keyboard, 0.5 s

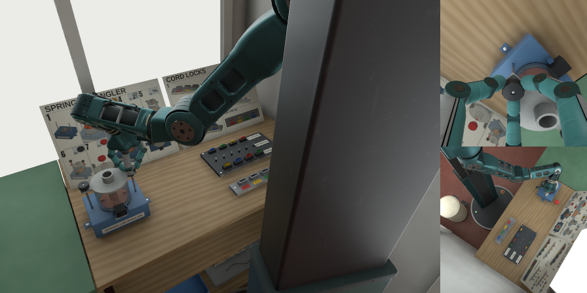R -272 598 687, 0 100 0, -69 0 -72, 25, tips 0 -20 152, 17 10 152, -19 11 152. Base. Camera 759, 0 60 80, 100 0 0

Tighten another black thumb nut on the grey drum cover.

> r1 q32 z6 thumb 0 -5 1 index 6 4 1 middle -6 4 2
